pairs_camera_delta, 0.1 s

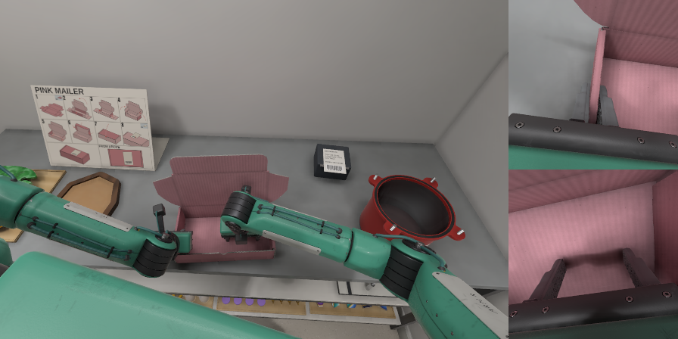R -36 210 752, -1 54 84, 100 -2 2, 80. L -228 194 739, -6 3 100, 100 2 6, 10. Base. Head 16 49. Camera 1522, 0 -66 -76

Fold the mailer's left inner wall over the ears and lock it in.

R: position x=+0 y=+5 z=+7 rotation rx=+0.2 ry=+0.0 rz=-0.1 grip=+1 | L: position x=+2 y=+1 z=+2 rotation rx=-0.1 ry=-1.3 rz=+0.6 grip=-2 | base forward=+0 left=+0 turn_left=+0.0
